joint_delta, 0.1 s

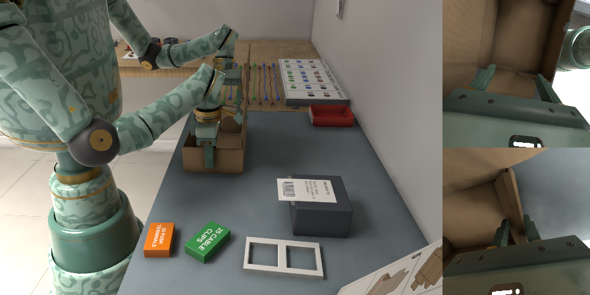R joints 33 8 -52 90 74 -126 99, 395 -35 37, 1 3 -100, -2 -100 -3, 32. L joints 19 23 -18 104 94 -129 -15, 406 184 82, -1 -35 -94, -100 1 1, 85. Torso joints 438. Base. Camera 506 -801 518, -9 86 -50, 100 10 -2

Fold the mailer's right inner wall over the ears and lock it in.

R496506494494486506494490 L492493501495482507486501 B500500500
